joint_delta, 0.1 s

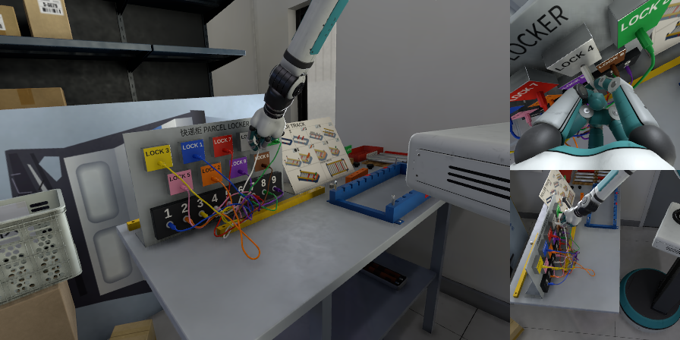R joints -30 33 108 79 -11 100, 670 290 235, 66 15 -73, -64 -39 -66, 26, tips 0 17 121, 9 -1 146, -15 -21 74, 13 -14 97, -9 -1 147. Torso joints 765. Base. Camera -130 504 386, 94 -23 -27, -26 -96 -7

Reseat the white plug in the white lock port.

R501506480562502435507t500511482i491498496m502502515r500498496l511498494 B500500500
